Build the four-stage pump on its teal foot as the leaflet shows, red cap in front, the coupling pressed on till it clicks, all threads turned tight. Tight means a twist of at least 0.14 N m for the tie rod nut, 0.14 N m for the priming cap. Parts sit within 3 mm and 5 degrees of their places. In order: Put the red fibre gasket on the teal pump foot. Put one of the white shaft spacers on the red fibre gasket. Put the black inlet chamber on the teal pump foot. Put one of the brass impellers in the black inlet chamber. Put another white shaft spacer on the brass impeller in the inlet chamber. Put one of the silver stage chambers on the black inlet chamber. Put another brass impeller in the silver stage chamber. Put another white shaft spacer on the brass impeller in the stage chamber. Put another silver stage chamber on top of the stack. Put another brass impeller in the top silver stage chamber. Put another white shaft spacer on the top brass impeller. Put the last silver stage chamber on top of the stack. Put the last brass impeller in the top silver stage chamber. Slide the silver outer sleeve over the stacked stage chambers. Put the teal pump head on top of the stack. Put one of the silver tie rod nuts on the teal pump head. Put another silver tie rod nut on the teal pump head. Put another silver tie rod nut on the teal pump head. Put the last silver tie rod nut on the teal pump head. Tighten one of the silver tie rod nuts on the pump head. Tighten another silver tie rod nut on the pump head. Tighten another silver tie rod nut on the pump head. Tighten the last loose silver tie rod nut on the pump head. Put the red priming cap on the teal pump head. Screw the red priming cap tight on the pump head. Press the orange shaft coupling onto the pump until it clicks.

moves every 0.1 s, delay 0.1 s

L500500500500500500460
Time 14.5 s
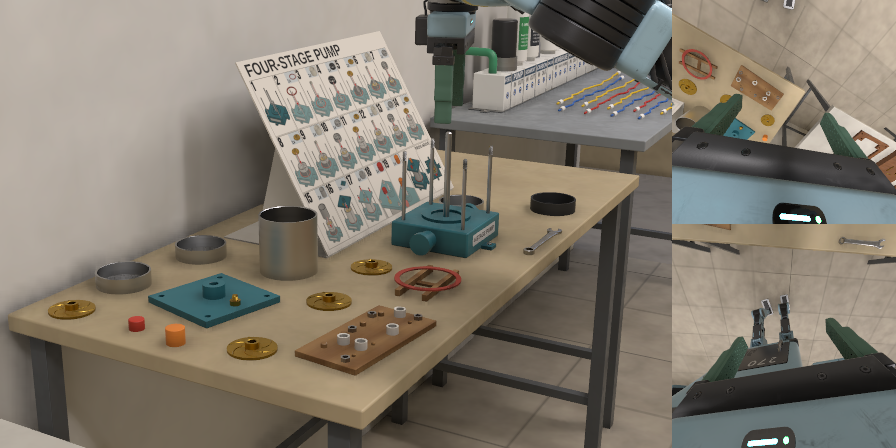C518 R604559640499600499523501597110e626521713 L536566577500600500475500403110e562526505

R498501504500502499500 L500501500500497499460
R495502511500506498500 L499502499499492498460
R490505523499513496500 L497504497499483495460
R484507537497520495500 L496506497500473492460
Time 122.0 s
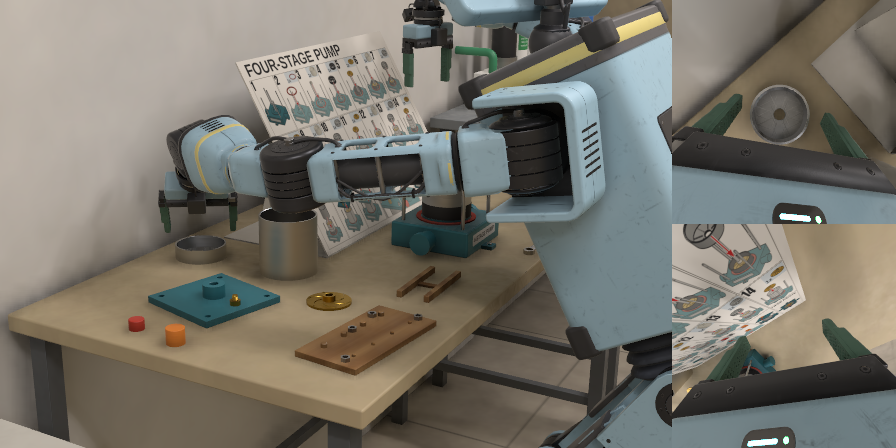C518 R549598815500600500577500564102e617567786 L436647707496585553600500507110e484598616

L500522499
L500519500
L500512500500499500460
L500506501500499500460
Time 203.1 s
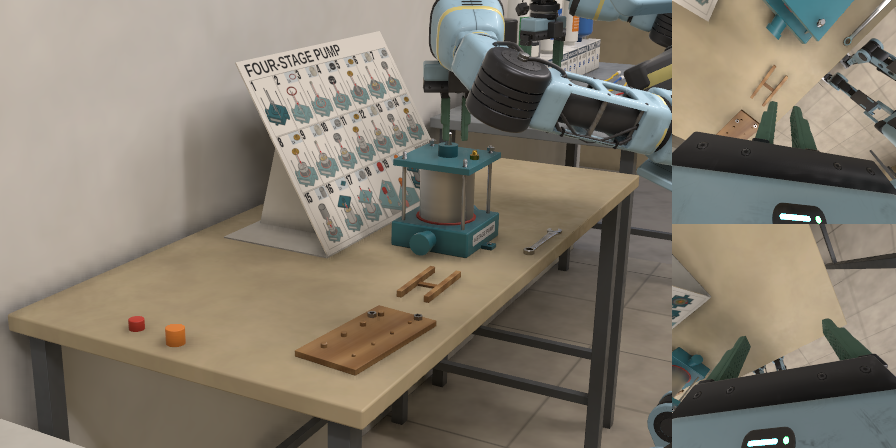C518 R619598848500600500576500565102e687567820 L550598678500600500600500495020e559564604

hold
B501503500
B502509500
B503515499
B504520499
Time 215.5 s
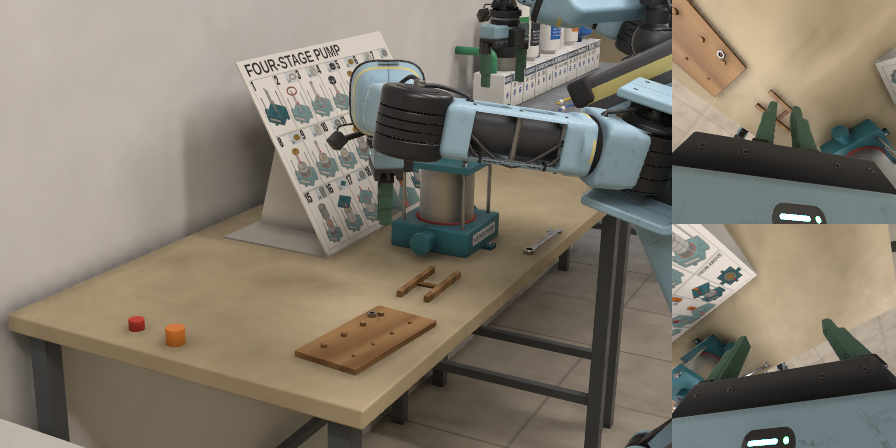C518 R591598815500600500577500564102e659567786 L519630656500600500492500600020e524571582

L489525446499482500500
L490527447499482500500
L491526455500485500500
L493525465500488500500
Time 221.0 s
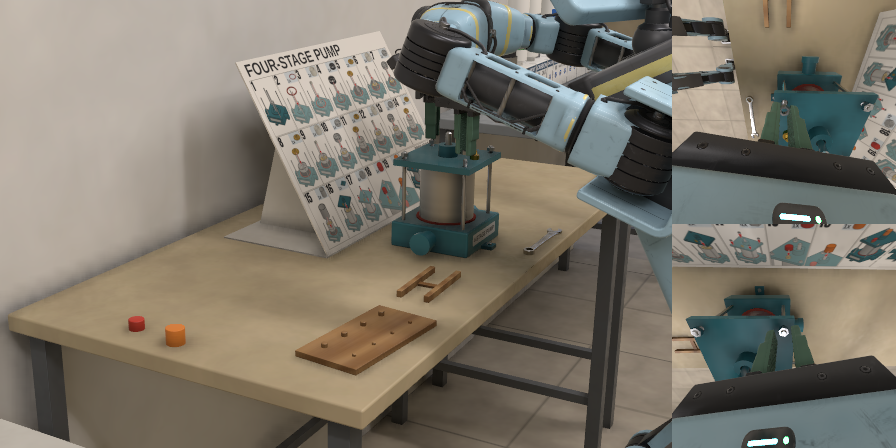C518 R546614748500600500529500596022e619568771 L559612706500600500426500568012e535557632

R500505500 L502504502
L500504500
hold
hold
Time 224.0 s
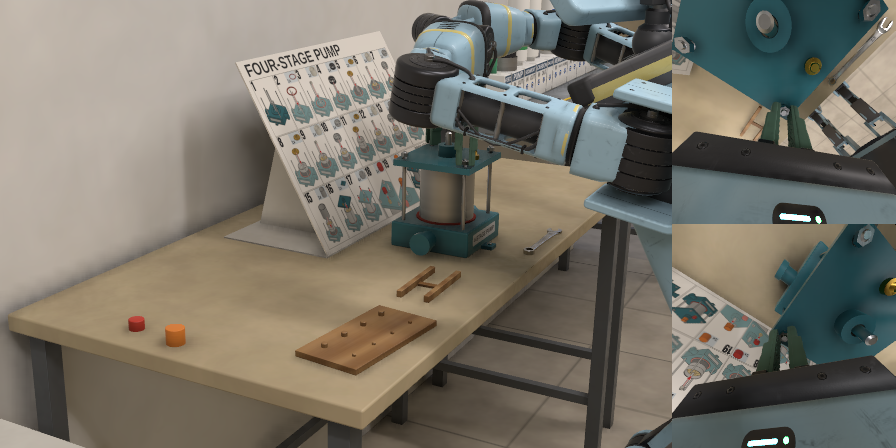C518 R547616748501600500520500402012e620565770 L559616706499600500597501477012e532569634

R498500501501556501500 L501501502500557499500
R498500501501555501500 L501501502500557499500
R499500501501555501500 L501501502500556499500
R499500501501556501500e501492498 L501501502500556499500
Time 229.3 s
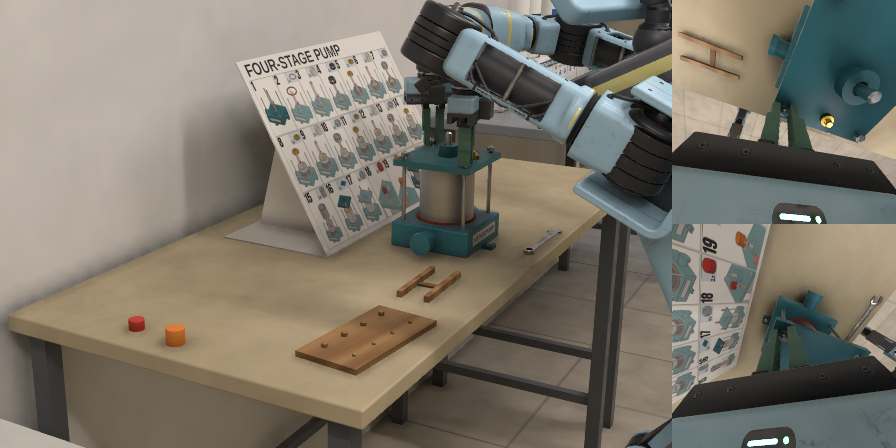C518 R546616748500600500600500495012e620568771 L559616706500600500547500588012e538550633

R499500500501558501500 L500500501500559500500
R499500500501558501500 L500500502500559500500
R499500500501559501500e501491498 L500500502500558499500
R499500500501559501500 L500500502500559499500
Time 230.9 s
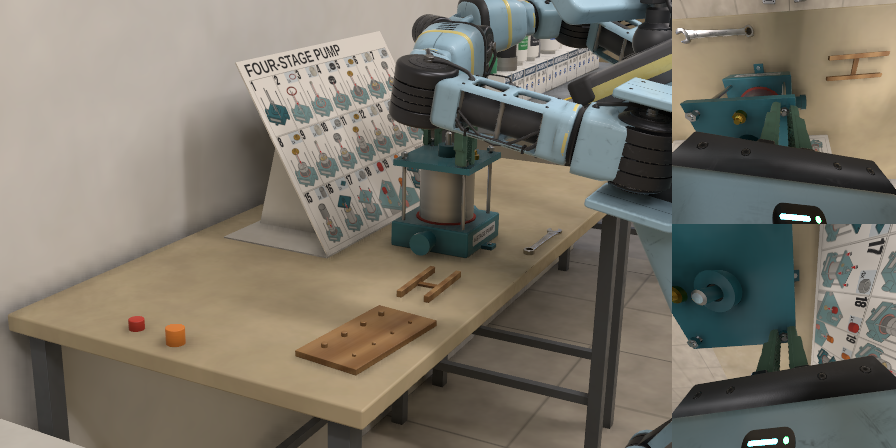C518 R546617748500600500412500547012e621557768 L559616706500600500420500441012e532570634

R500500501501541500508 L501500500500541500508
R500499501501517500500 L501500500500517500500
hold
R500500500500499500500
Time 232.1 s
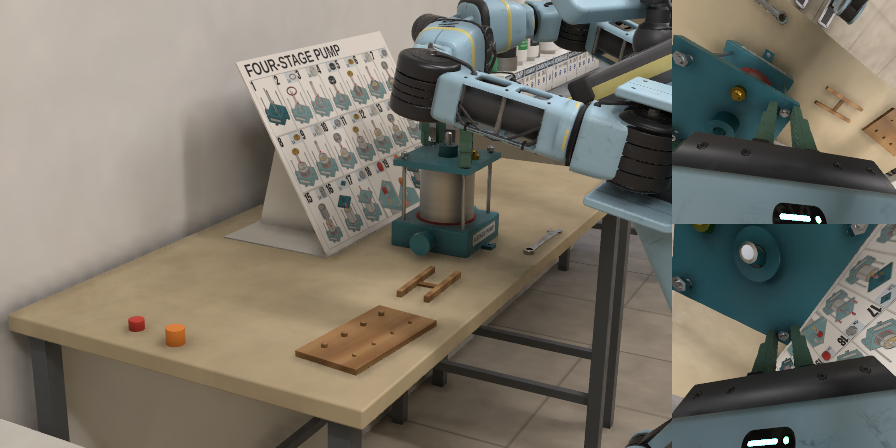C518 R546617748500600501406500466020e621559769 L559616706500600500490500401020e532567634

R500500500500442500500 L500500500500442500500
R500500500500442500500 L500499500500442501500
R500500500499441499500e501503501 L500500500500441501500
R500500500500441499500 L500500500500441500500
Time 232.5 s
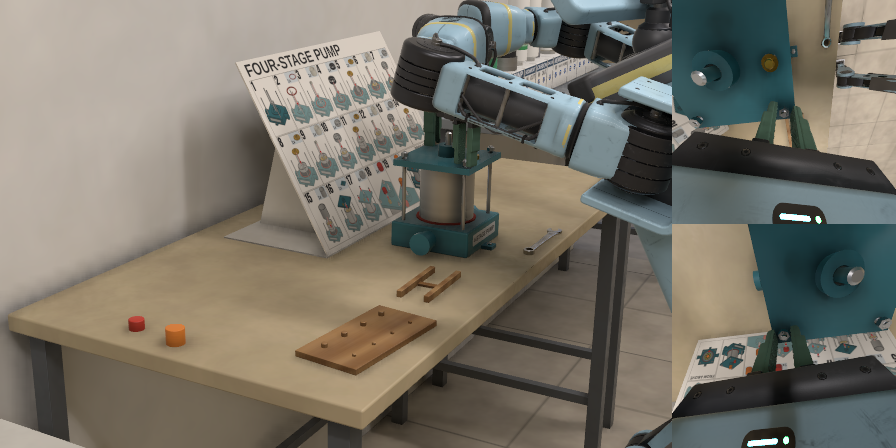C518 R546616748500600500467500405020e621563770 L559616706500600500571500430020e533563634

R500500500500441500500 L500500500501442500500e503488498
R500500500499442500500 L500500500501442500500
R500500500499442500500 L500500500500441500500
R500500500500441500500 L500500500500441500500
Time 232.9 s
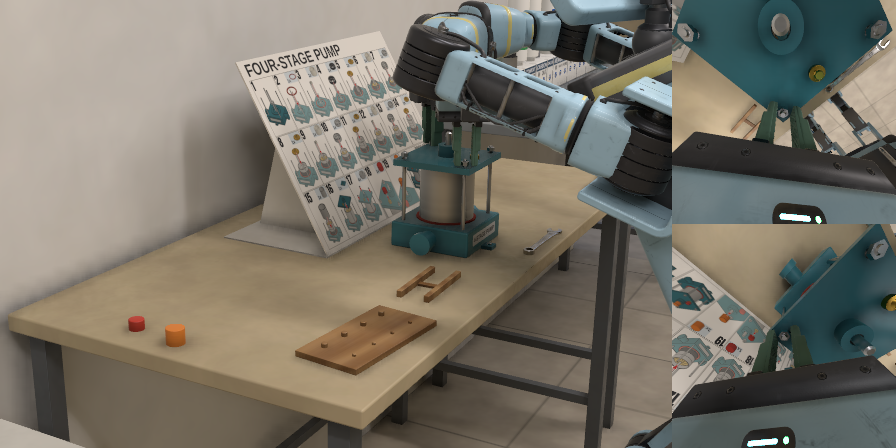C518 R546616748500600500544500410020e620565771 L559616706500600500600500501020e534559633

R500501500500441499500e499503500 L500500500500442500500e506486501
R500500500500442499500 L500499499500442500500
R500500500499442500500 L500499500500442500500
R500500500499443500500 L500500500500443500500
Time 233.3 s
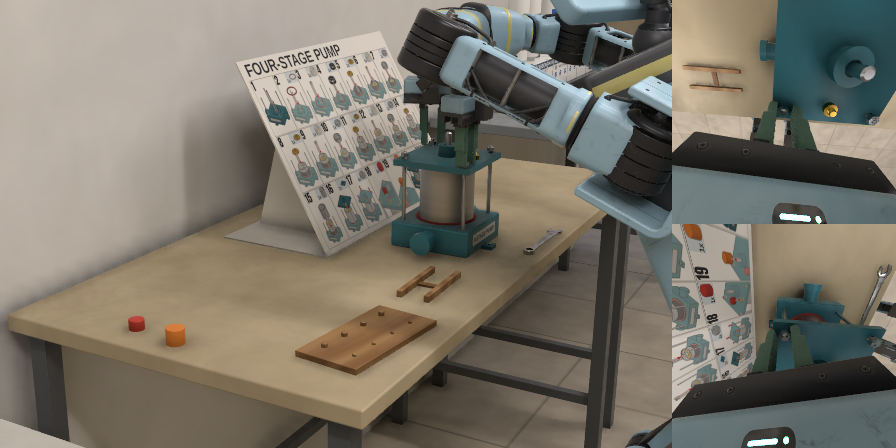C518 R546616748500600501599500489020e620567771 L559616706500600500553500585020e536553632

R500500500500444499500 L500500500500444500500
R500500500500445499500e499501500 L500500500500445500500e509485501
R500500500500444500500 L500500500500444500500
R500500500499444500500 L500499500500444500500
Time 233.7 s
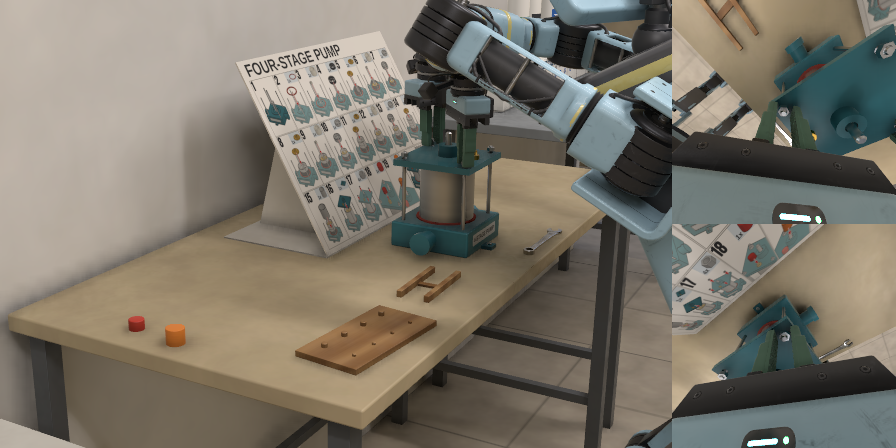C518 R546617748500600501573500568020e620569771 L559616706500600500470500595020e539547632

R500500500500455499480 L500499500500455500480
R500500500500478500500 L500500500499478500500
R500500500500494500500 L500500500500494500500
hold
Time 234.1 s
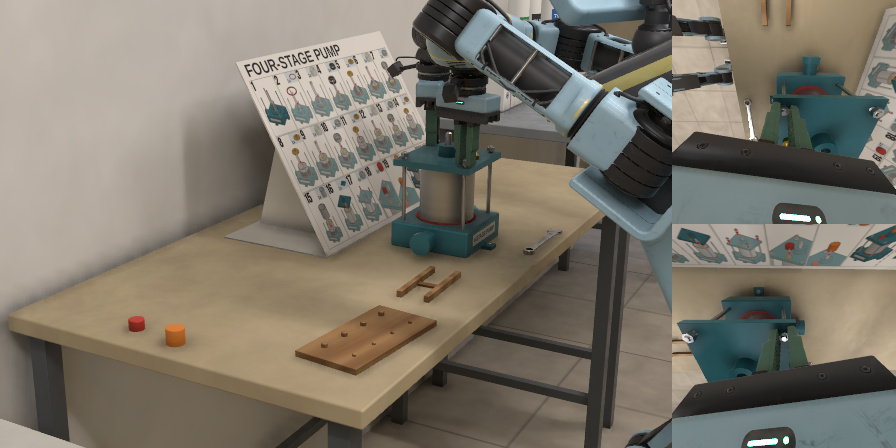C518 R546617748500600500529500596012e620571772 L559616706500600500426500568013e543543633

hold
hold
R500500500500524500500 L500501500500524500500
R500500500500548500500e501495500 L500501500500548500500
R500500500501555500500 L500501500500556500500
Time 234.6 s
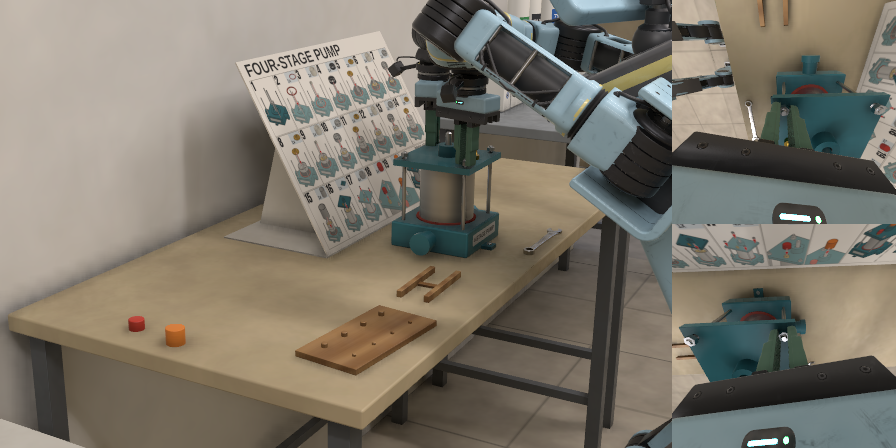C518 R546617748500600500543500590012e620571772 L559616706500600500437500577012e542544633

R500500500501555500500 L500501500500556500500
R500500500501556501500 L500501501500556500500
R500500500501556501500e501494499 L500501501500556500500
R500500500500556500500 L500501501500556500500e495512501
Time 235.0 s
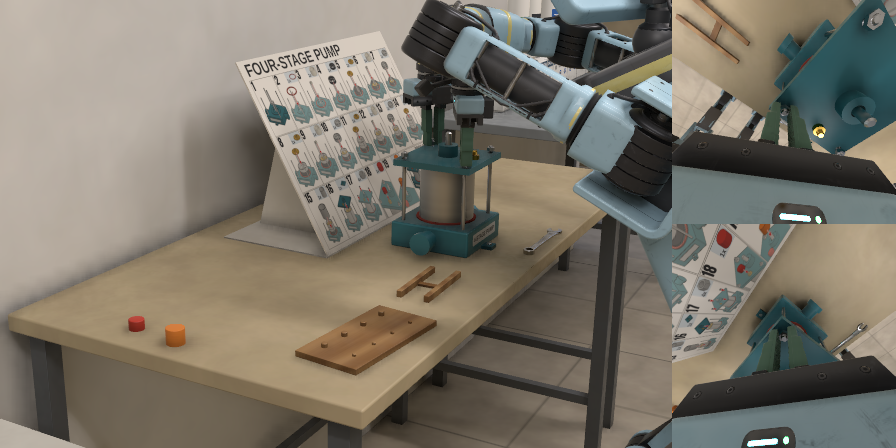C518 R546617748500600501596500527012e620569771 L559616706500600500517500599012e538550632

R499500500500556500500 L500501501500556500500
R499500500501556501500 L500501501500557500500
R499500500501557501500 L500501502500558500500
R499500500500559501500 L500501502500558499500
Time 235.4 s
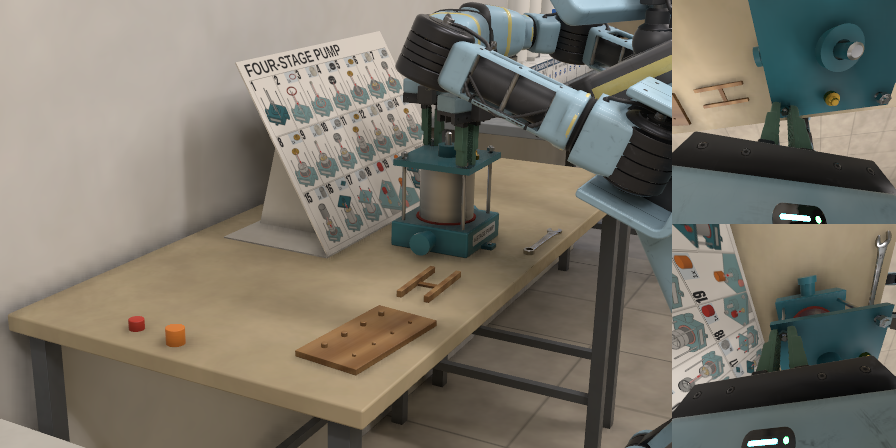C518 R547617748500600501584500445012e620566771 L559616706500600500586500552012e535556632

R499500500500559501500e501493499 L500501502500559499500e497510501
R499500500501559501500 L501501502500559500500
R499500501501559501500 L501501502500559500500
R499500501501558501500 L501501502500559499500
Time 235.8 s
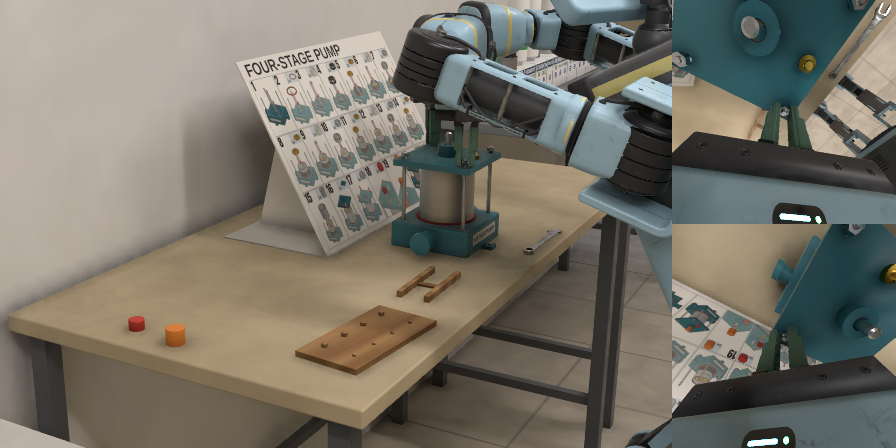C518 R547617748500600500520500402012e620564770 L559616706500600500597500476012e534561633

R499500501501558501500e501492498 L501501502500559499500
R499500501501559501500 L501501502500559499500
R499500501501559500500 L502501501500559499500
R499500501501558500500 L502501501500559499500e499508502
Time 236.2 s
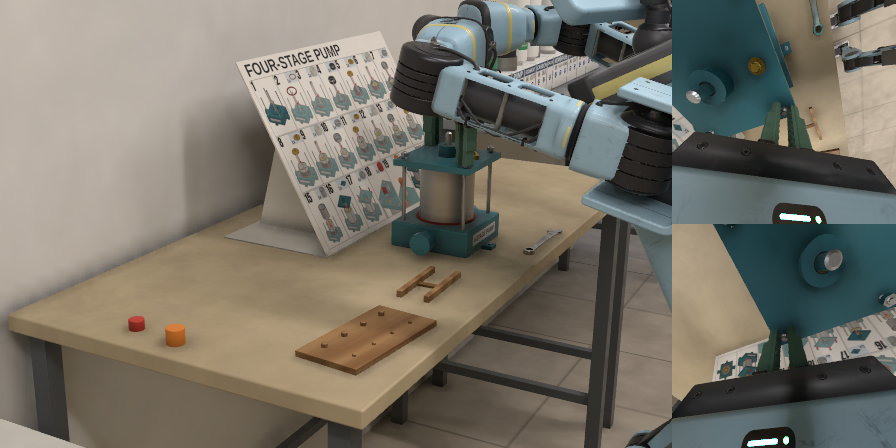C518 R547617748500600500428500431012e621561770 L558616706499600500532500405012e533565634

R499500501501559500500 L502501501500559499500
R499500501501559500500e500488495 L502501501500559499500
R499500501501558500500 L502501501499559499500
R500500501502558500500 L502501500499559499500
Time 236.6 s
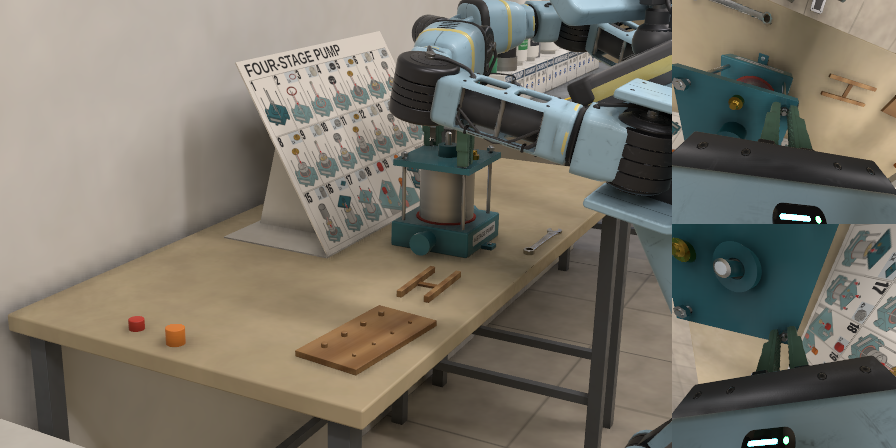C518 R546617748500600500400500502012e621558769 L558616706499600500455500411012e532569634

R500500501501559500510 L502501500499559499510e500505502
R500500501501543500508 L501501500500543499508
R500499501501519500500 L501501500500519499500
R500500500500489500500 L500500500500489500500
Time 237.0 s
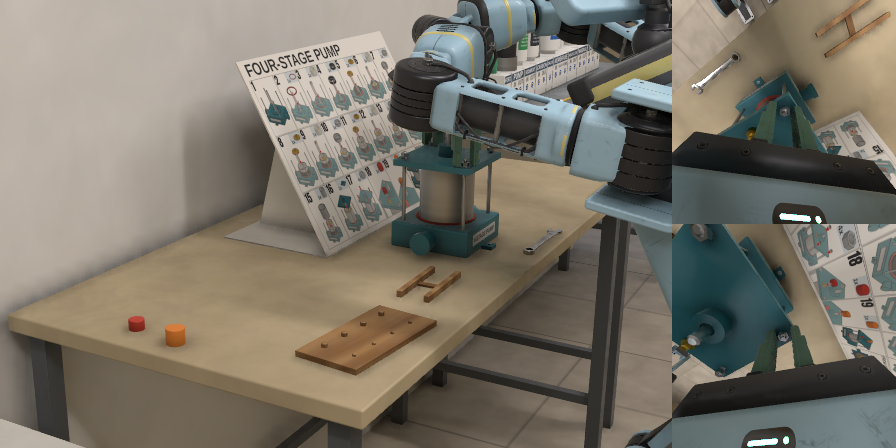C518 R546617748500600500441500580020e621555767 L559616706500600500402500481021e532571634

R500500500500460500500 L500500500500460500500
R500500500500445500500 L500500500500445500500
R500500500499442500500 L500500500500442500500e501491499
R500500500499442499500 L500499500500441500500
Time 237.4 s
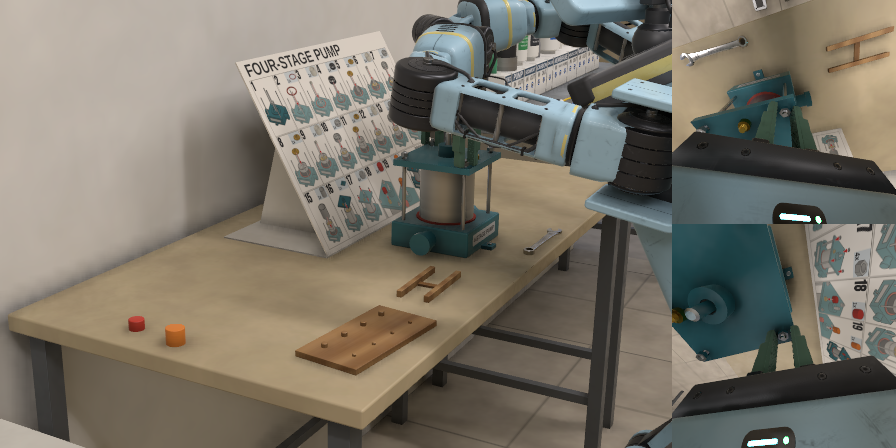C518 R546617748500600501411499545020e621557768 L559617706500600500421500439020e532570634

R500500500500441500500 L500500500500441500500
R500501500500441500500e500505502 L499500500500442500500
R500501500500441500500 L499500500500441500500
R500500500500442500500 L500500500500441500500
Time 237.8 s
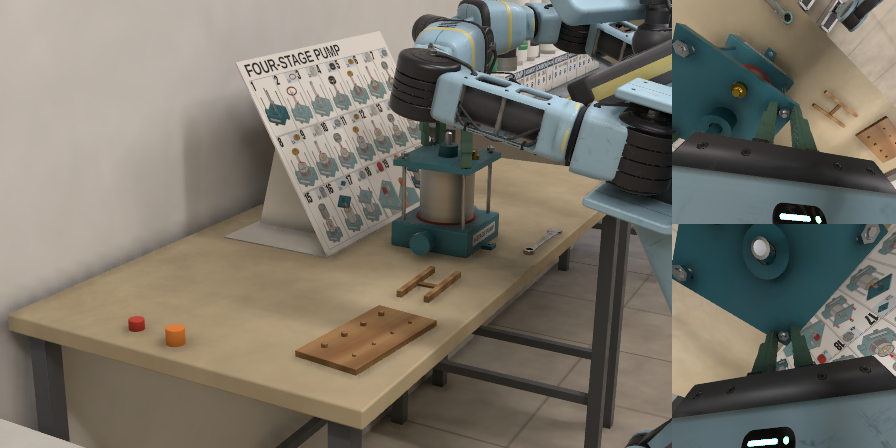C518 R546617748500600500405500468020e621560769 L559617706500600500487500401020e532567634

R500500500500442499500 L500500500500442500500e503489500
R500500500499441499500 L500500500500442501500
R500500500499441500500e501504502 L501499500500441500500
R500500500500442500500 L501499500500441500500
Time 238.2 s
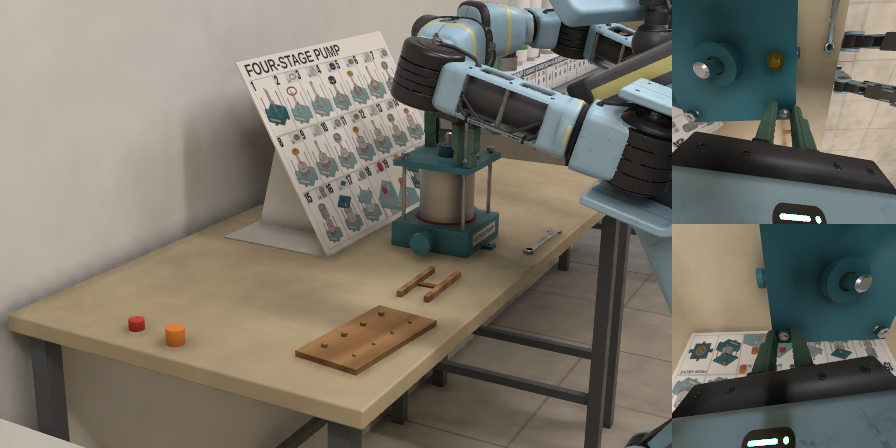C518 R546617748500600500476500403020e620564770 L559617706500600500577500437020e533563633

R500500500500442500500 L500500500500442500500
R500501500499441499500 L499501500500442500500
R500500500499441499500 L499500500500441501500
R500500500500442500500e500502500 L500500500500442501500e505486499
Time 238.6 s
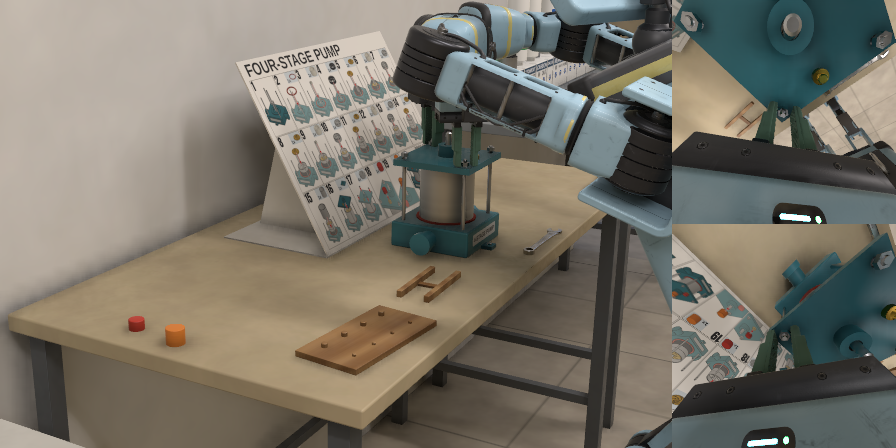C518 R546617748500600501552501414020e620566771 L559617706500600500600500510020e534559633

R500500500500443500500 L501500500500444500500
R500500500500444499500 L501499500500444500500
R500500500499445499500 L500500500500444500500
R500500500499444500500 L499500500500444500500e507485499
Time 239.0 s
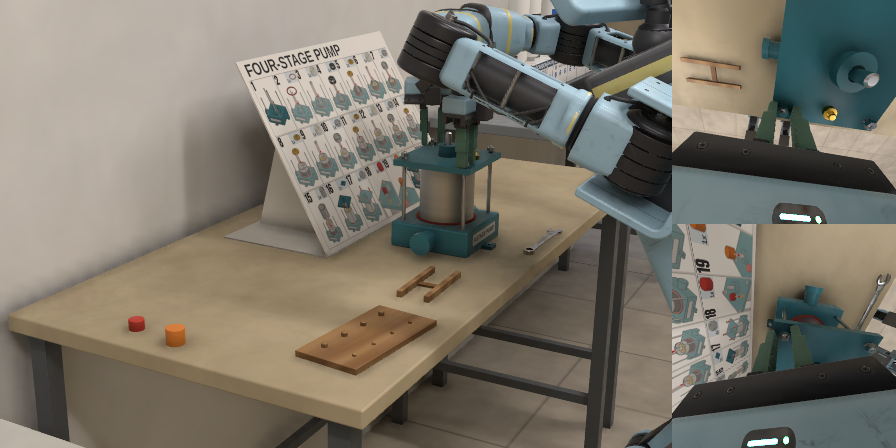C518 R546617748500600501600500496020e620568771 L559616706500600500547500588020e537553633

R500500500499444500500 L500499500500444500500
R500500500500444500500e498502500 L501499500500445501500
R500500500500444499500 L500500500500445500500
R500500500500451499480 L499500500500451500480
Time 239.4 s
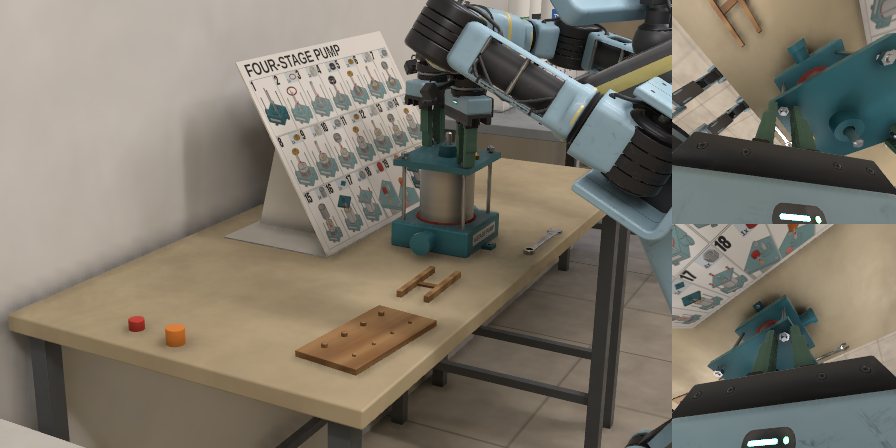C518 R546617748500600500568500573020e620570771 L559616706500600500464500593020e540547633

R500501500500473500500 L500500500500472500500
R500500500500492500500
hold
hold
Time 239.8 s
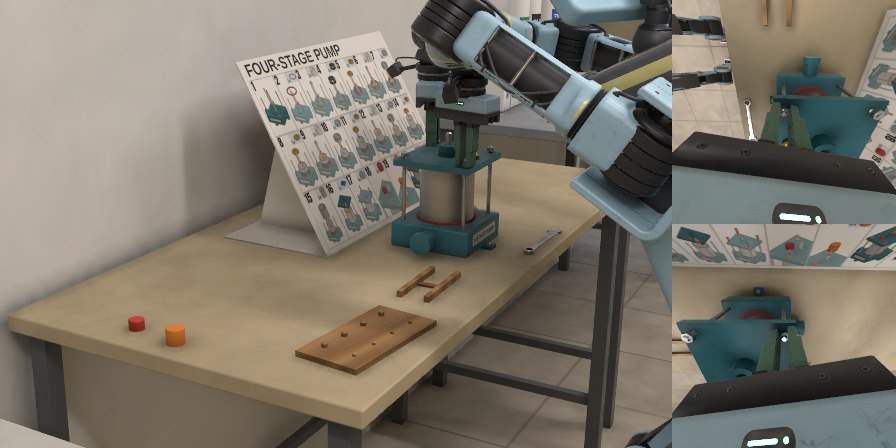C518 R546617748500600501529499596012e620571771 L559616706500600500426500567012e542544633

hold
R500500500500524500500 L500500500500524500500
R500500500500548501500e501495501 L500500500500548500500
R500500500501555501500 L500500501500555500500
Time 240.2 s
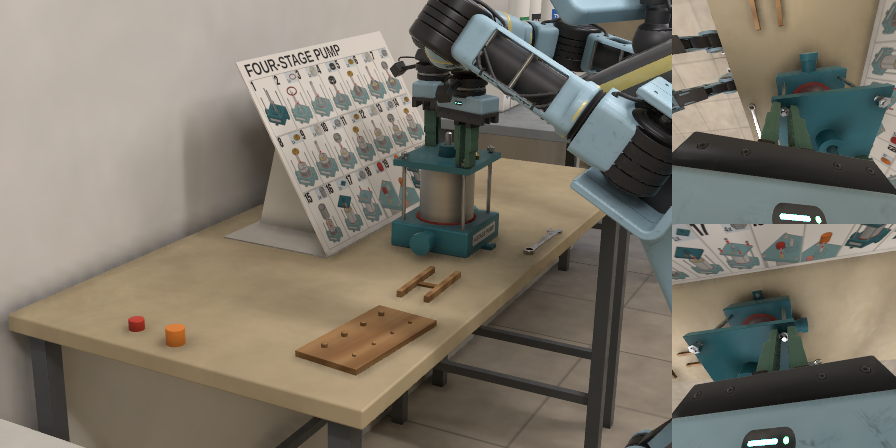C518 R546617748500600500543500590012e619571771 L559616706500600500437500578012e541545633

R500500500501555500500 L500500501500555500500
R500500500500556500500 L500500501500556499500
R500500500500556501500e501494499 L500500501500556499500e494512500
R500500500501556501500 L500500501500555499500
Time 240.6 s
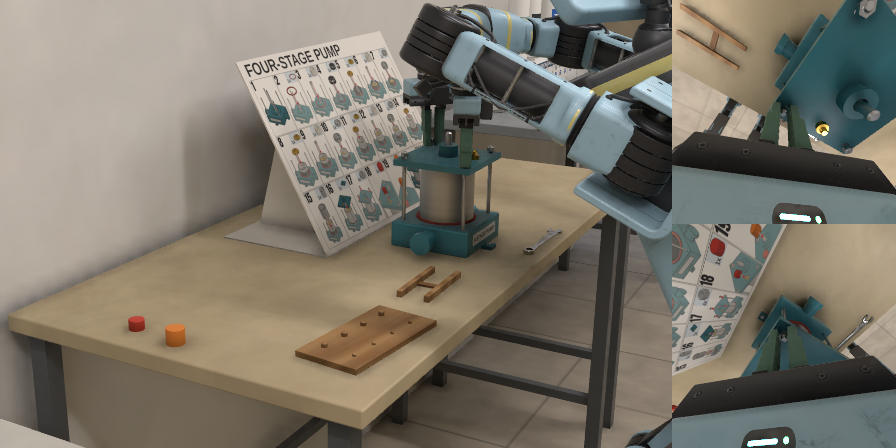C518 R546617748500600500599500517012e620569771 L559616706500600500528501596012e537551633

R499500500501556500500 L500500501500555500500
R499500500500556500500 L500500501501557500500
R499500500500557501500 L500500501500558499500
R499500500501559501500e501493499 L500500501500558499500e497509501
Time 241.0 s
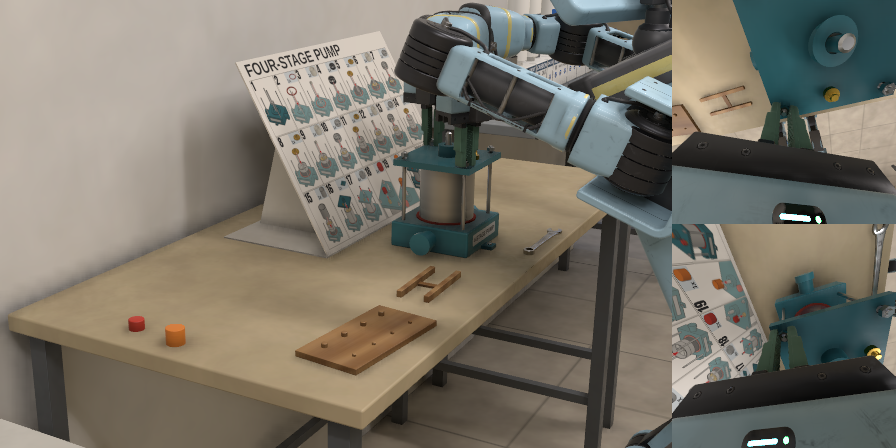C518 R547617748500600500577500436012e620567771 L559616706499600500591501542012e535557633

R499500500501559501500 L501500501500559499500
R499500500501559501500 L501501501500559499500
R499500501501559501500 L501501501500559499500
R499500501501558501500e502490498 L501501501500559499500
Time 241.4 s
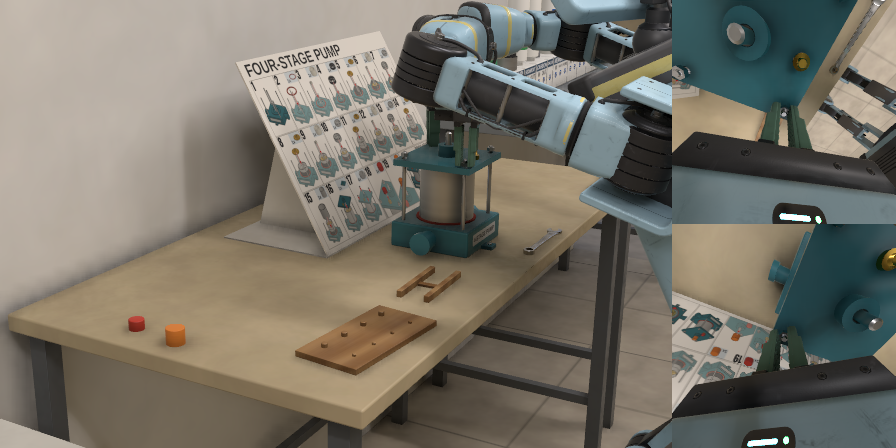C518 R547617748500600500498500400012e620565771 L559616706499600500589501455012e534561633

R499500501501558501500 L501501501500558499500
R499500501501559501500 L501501501500558499500
R499500501501559500500 L501501501500559499500e499506501
R499500501501559500500 L501501501499559499500
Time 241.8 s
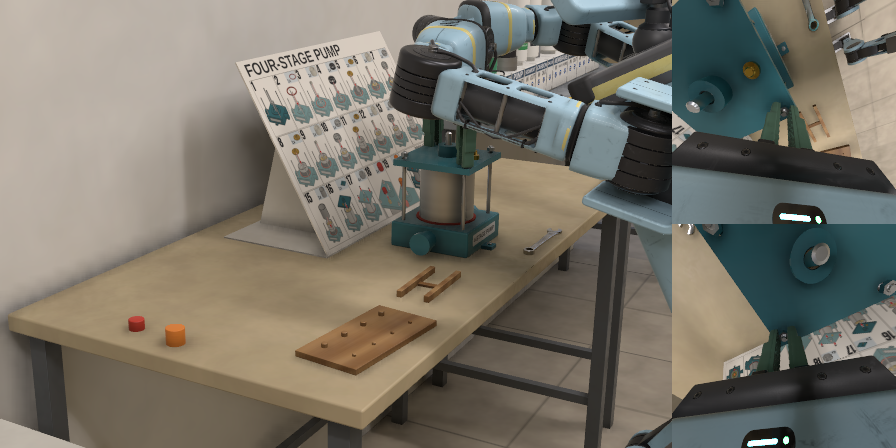C518 R547617748500600500421500439012e621562770 L559616706499600500521500402012e532566633

R499500501501559500500 L501501501499559499500
R499500501502558500500 L501501501500559499500
R499500501502558500500e500489495 L501501501500558499500
R500500501501559500500 L501501501500558499500
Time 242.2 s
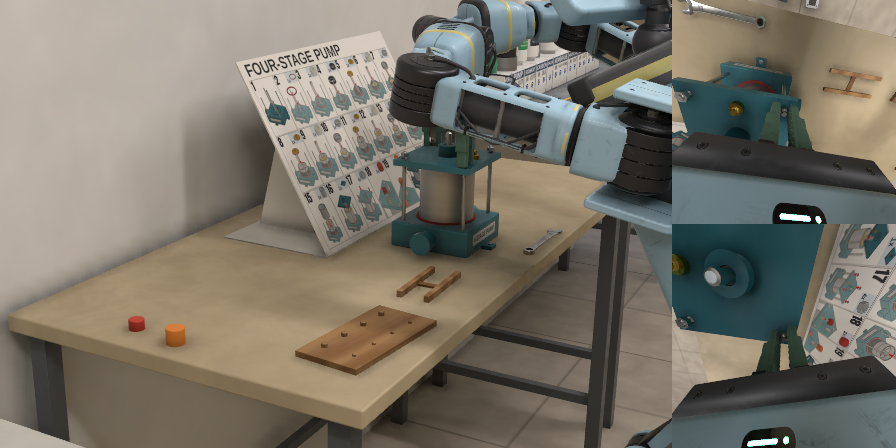C518 R546617748500600500401500513012e621559769 L559617706499600500445500416012e532569634

R500500501501559500510 L501501501500559499510
R500500501501543500508 L501501500500543500508
R500500501500519500500 L501501500499519500500
hold
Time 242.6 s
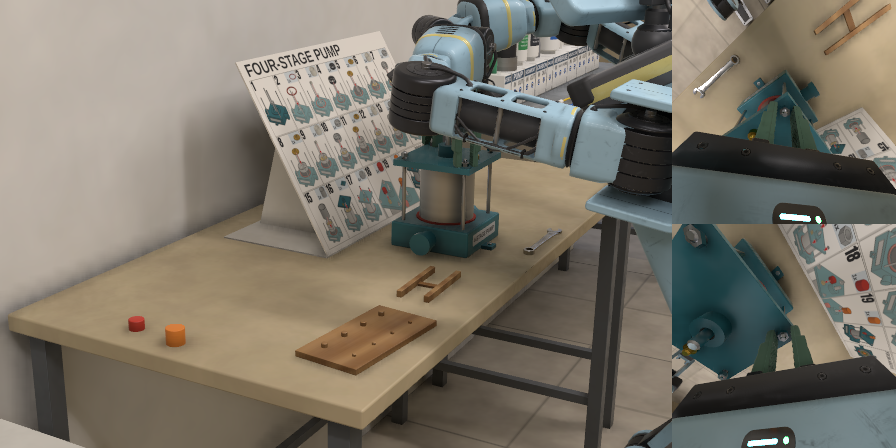C518 R546617748500600501441500581020e621556767 L559617706500600500402500481020e532572634

R500500500
R500500500500484500500 L500500500500484500500e500495498
R500500500500460500500 L500500500501460500500
R500500500500445500500 L500500500500445500500
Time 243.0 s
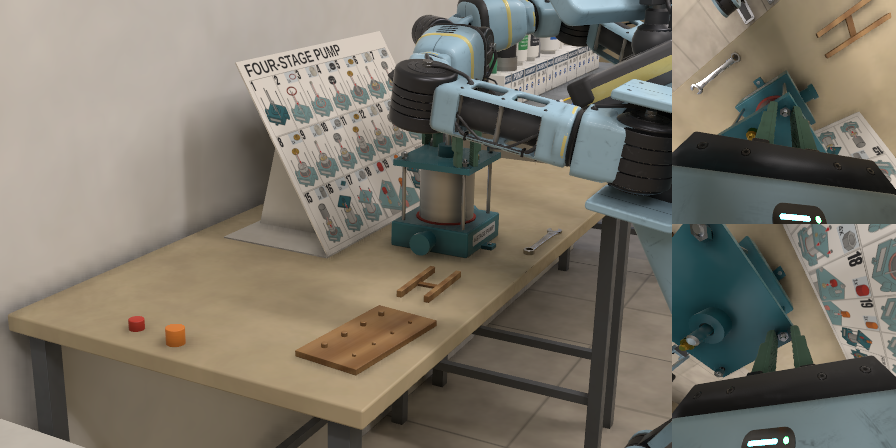C518 R546617748500600500436500577020e621556768 L559617706500600500403500476020e532572635

R500500500500442500500e501506503 L500500500500442500500
R500500500499442500500 L499499500500442500500
R500500500499441500500 L499500499500441500500e501491497
R500500500500441500500 L500500500500441500500
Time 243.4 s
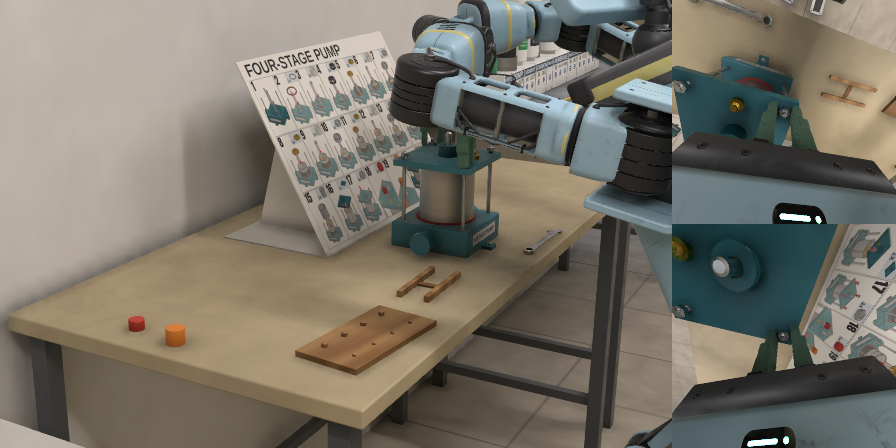C518 R546617748500600500400500502020e621559769 L559617706500600500455500411020e532569634

R500500500500441500500 L500499500500441501500
R500500500500441499500 L500500500500441500500
R500501500500442499500e498504500 L500500500501442500500
R500500500500442500500 L500500500500442500500e503489500
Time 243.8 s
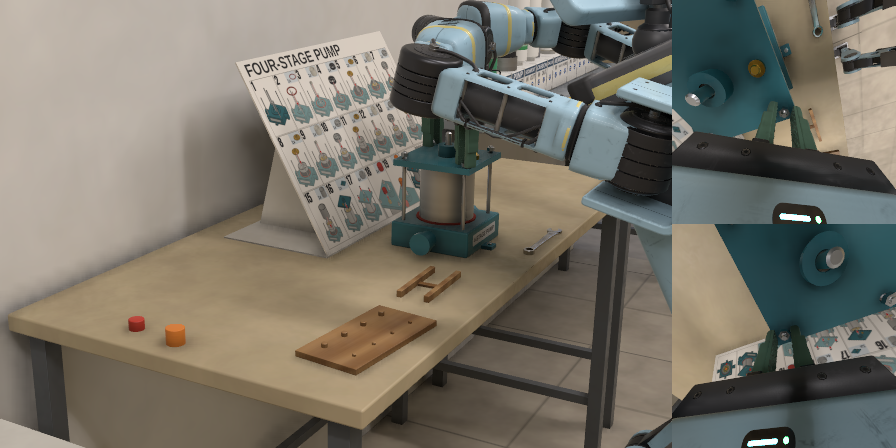C518 R546617748500600500436500423020e621563770 L559617706500600500542500409020e533566634

R500500500499441500500 L500500500500441500500
R500500500499441500500 L500500500500441501500
R500500500500442500500 L500500500500442500500
R500500500500441500500e499503500 L500500500500442500500e503488498
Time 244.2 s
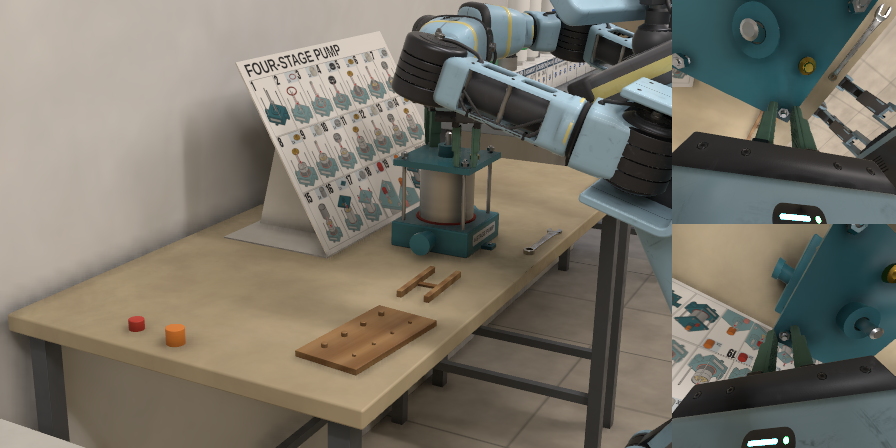C518 R546617748500600500531500405020e620565771 L559617706500600500599500487020e534561633

R500501500500441499500 L500500500500441500500
R500500500499442499500 L500499500500442500500
R500500500499443499500 L500500500500443500500
R500500500500444500500 L500500500500444501500e506486500
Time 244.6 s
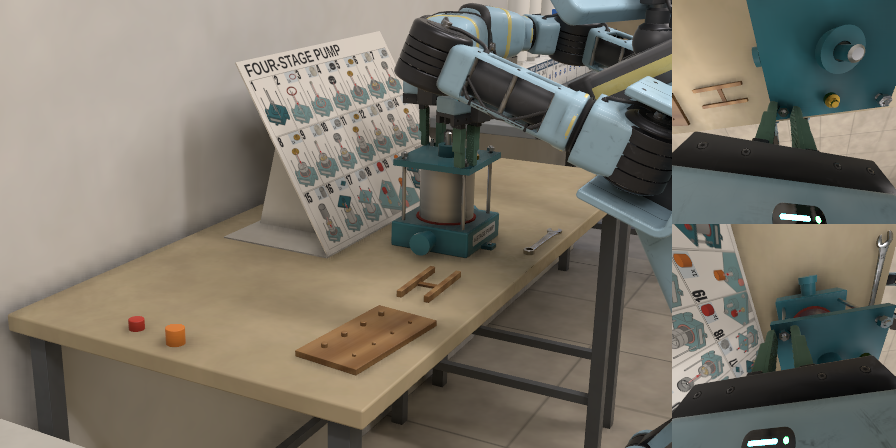C518 R546617748500600500594500465020e620567771 L559617706500600500572500569020e535557633

R500500500500445500500 L500500500500444501500
R500500500499445500500e500502501 L501499500500444500500
R500500500499444499500 L500500500500445500500
R500500500500444499500 L499500500500445500500
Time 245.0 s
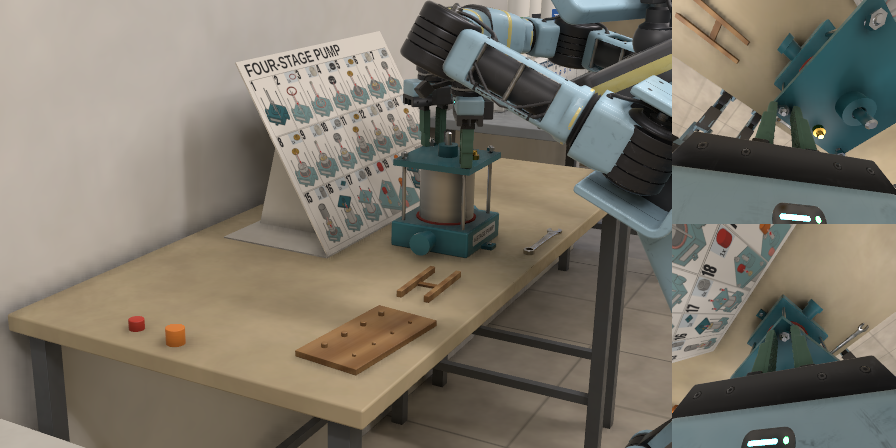C518 R546617748500600500588500547020e620569771 L559617706500600500495500600020e538551633

R500501500500444500500 L500500500500444500500e510484500
R500500500500451500480 L500500500500451500480
R500500500500473500500 L500499500500473500500
R500500500500492500500 L500499500500492500500
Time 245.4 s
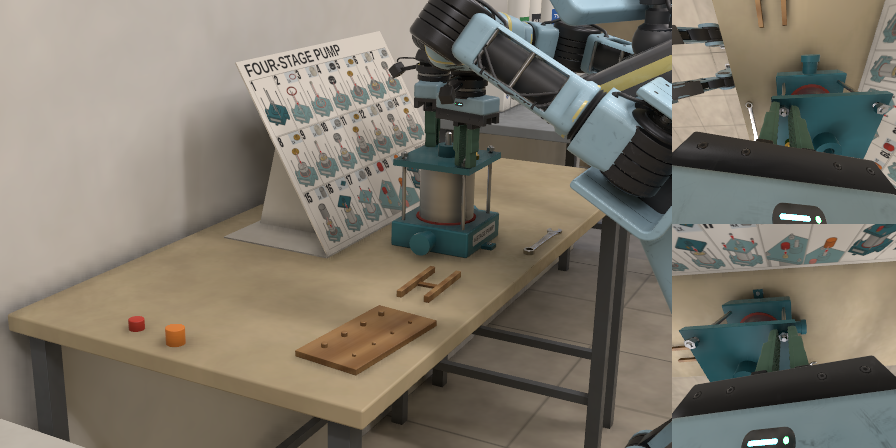C518 R546617748500600501532500595012e620571772 L559617706500600500428500569013e541545633

hold
hold
hold
R500500500500524500500e501494500 L500500500500524500500
R500500500500547500500 L500500500500547500500
